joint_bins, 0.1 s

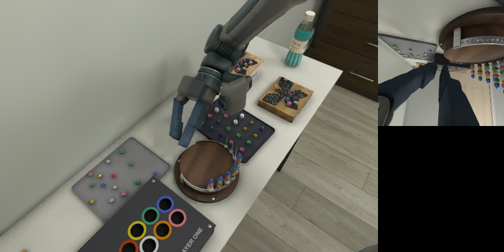R joints 36 62 82 48 81 -138, 559 -164 83, 8 86 -51, -97 19 18, 10. Torso joints 103. Base. Camera 410 145 565, 25 -58 -78, -92 -39 0

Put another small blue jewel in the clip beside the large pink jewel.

122 133 122 129 128 132 29 128 128 128 128
